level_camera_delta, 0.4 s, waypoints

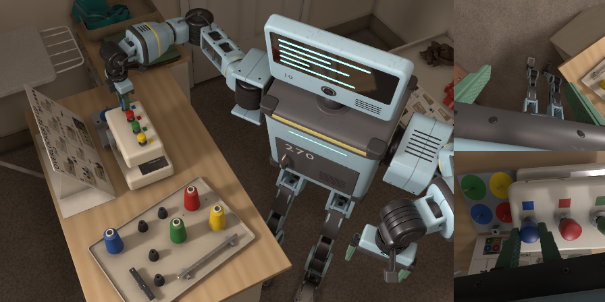R -346 1190 1134, -1 100 0, 59 0 -81, 27. L 353 1024 459, -1 100 0, -90 -1 43, 110. Base. Camera 1430, 1 79 61, 100 -1 0

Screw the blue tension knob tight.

R500501500499603499492 L500500500
